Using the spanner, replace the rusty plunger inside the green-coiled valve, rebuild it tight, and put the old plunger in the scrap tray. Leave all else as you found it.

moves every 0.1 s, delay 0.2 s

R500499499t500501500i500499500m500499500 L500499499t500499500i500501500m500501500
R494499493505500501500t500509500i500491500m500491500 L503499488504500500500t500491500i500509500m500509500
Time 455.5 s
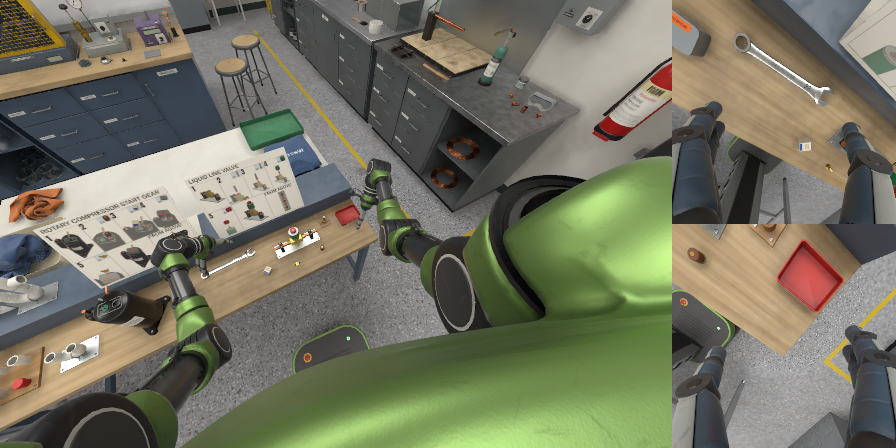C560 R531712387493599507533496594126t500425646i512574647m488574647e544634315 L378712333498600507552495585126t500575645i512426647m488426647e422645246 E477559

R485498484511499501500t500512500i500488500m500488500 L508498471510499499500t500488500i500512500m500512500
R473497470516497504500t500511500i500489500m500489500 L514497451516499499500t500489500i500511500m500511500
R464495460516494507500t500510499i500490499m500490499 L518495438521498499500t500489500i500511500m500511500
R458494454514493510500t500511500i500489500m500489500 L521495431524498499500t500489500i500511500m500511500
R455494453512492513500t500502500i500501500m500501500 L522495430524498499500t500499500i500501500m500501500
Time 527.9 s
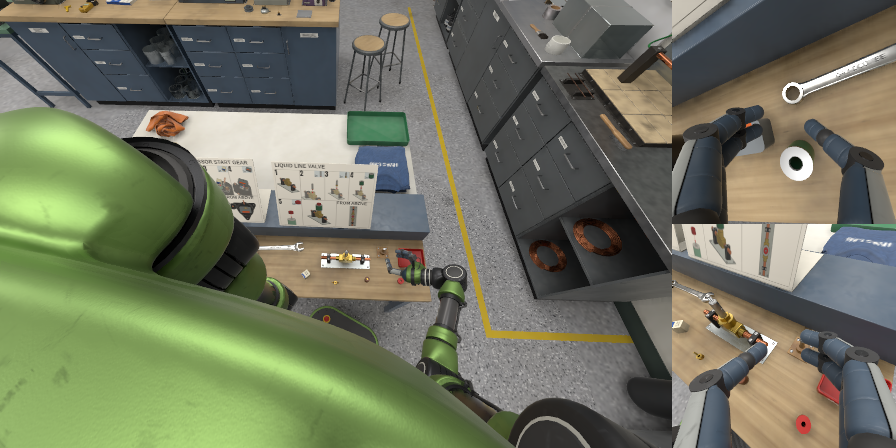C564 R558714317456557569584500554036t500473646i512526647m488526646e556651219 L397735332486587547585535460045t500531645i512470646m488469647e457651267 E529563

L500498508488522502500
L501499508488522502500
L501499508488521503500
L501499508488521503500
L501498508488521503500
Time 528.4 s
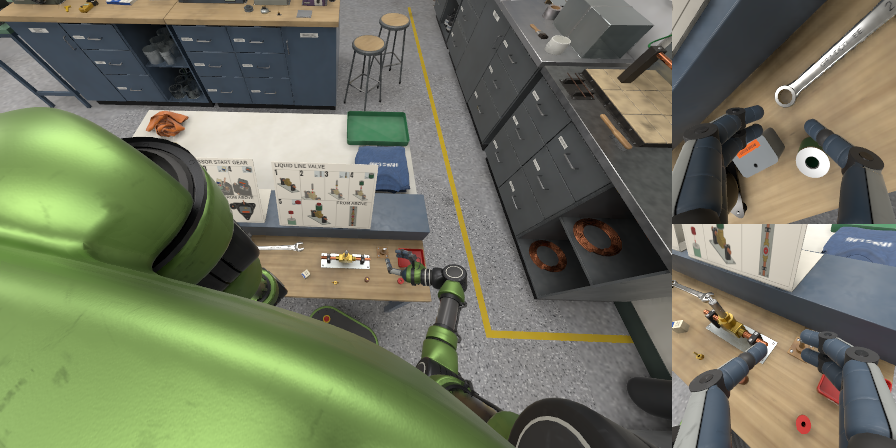C564 R558714317456557569584500554036t500473646i512526647m488526646e556651219 L398735335496594535566529431045t500531645i512470646m488469647e449650273 E529563

L501498508489522503500
L502499508489522502500
L502500508489522502500
L502501508488521503500
L501502508488521503500
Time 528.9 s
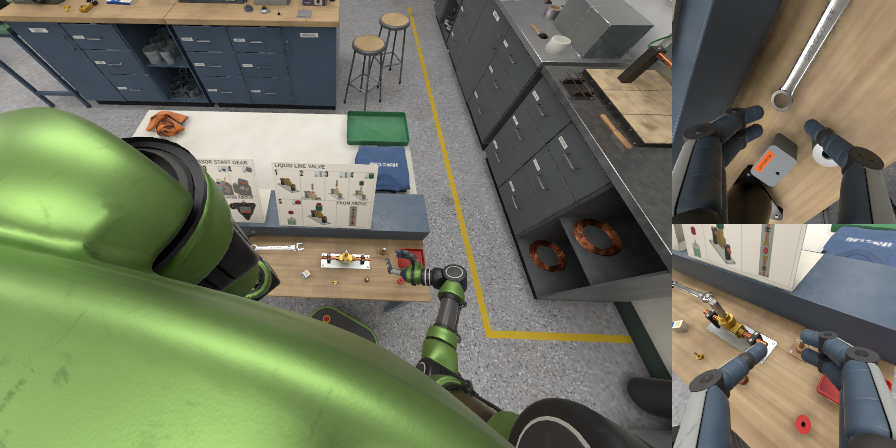C564 R558714317456558569584500554036t500473646i512526647m488526646e556651219 L398735338500598519540517410045t500531645i512470646m488469647e444649281 E529563

L501505508489520503500
L502513506491517502500
L502519504494512502500
L501519501
L501515500
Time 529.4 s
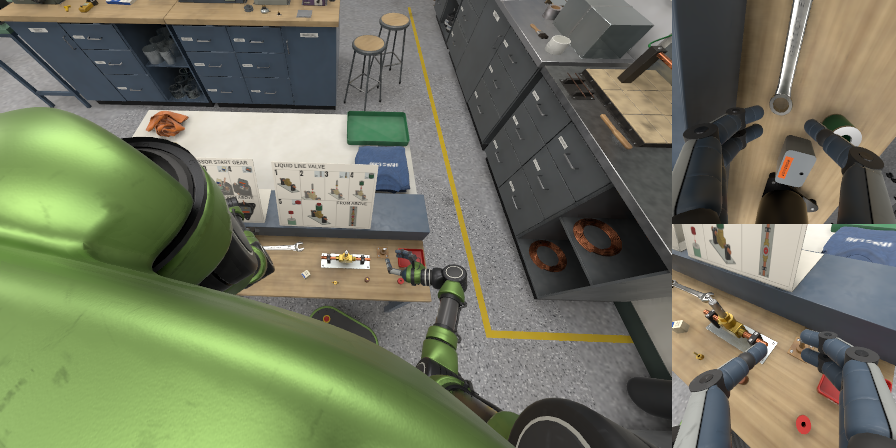C564 R558714317456558569584500554036t500473646i512526647m488526646e556651218 L399737341500600503511503401045t500531645i512470646m488469647e440646291 E529563

L500510499
L500506499
L500503499500500500500
hold
hold
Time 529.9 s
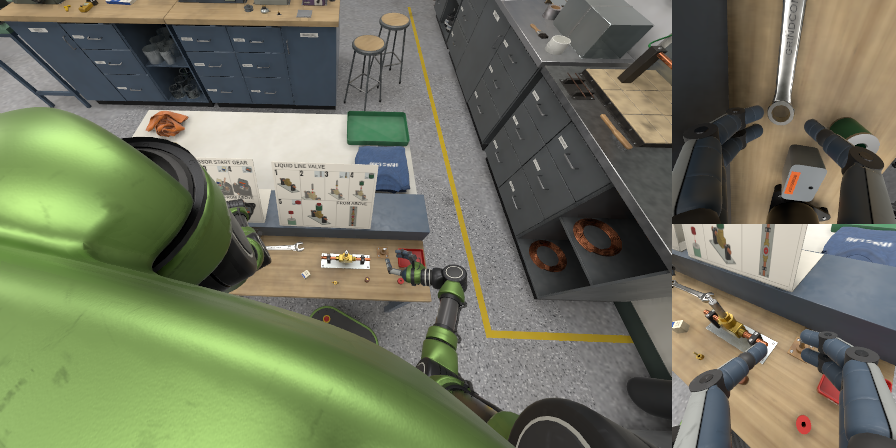C564 R558714317456558569584500554036t500473646i512526647m488526646e556651218 L399744342499600500506500400045t500531645i512470646m488469647e438644296 E529563

hold
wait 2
L501499498
L501498498
hold
hold
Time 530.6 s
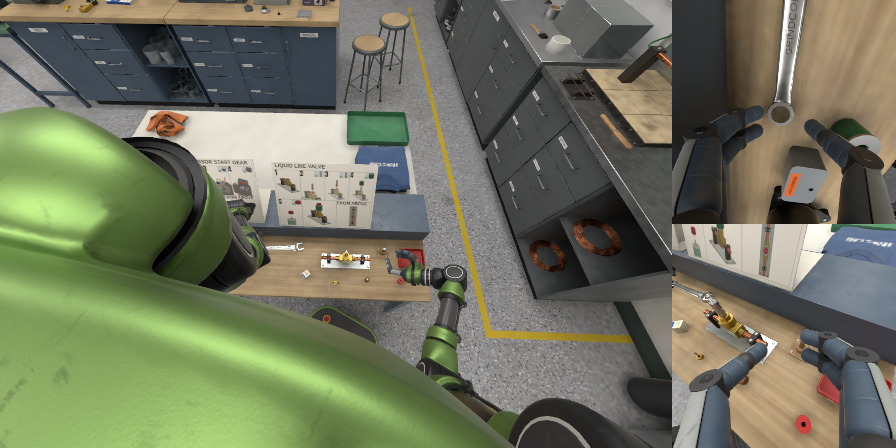C564 R558714317456558569584500554036t500473646i512526647m488526646e556651218 L399744342499600500506500400045t500531645i512470646m488469647e438644297 E529563

hold
L501505500500501500500
L500512502
L500516502
L500516501500501500500
L500513500
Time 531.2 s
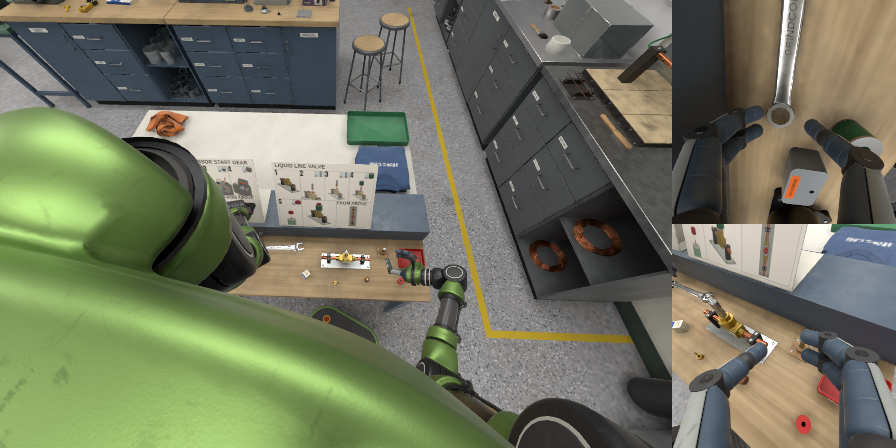C564 R558714317456557569584500554036t500473646i512526647m488526646e556651219 L399746342499600500505500400045t500531645i512470646m488469647e437643298 E529563

L500509500
L501505499
hold
hold
Lt500496500i500503500m500504500
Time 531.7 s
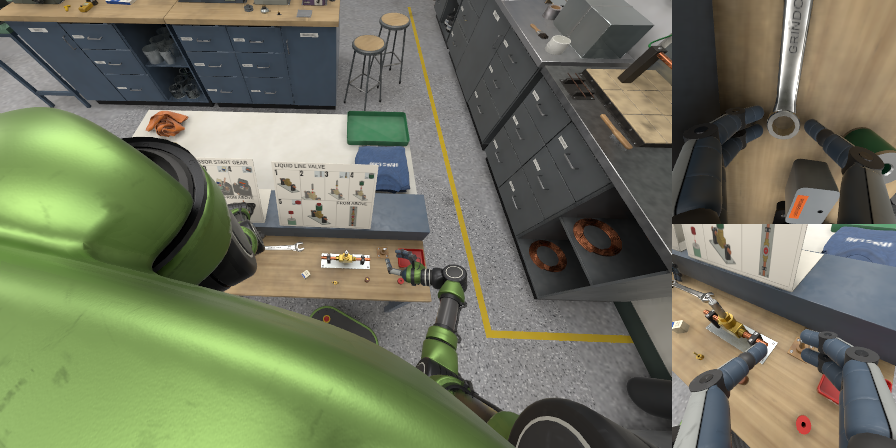C564 R558714317456558569584500554036t500473646i512526647m488526646e556651218 L399751343499600500504500400045t500531645i512470646m488470646e434640304 E529563

Lt500495500i500504500
Lm500505500
Lt500495500i500504500m500505500
Lt500495500i500504500
Lm500504500
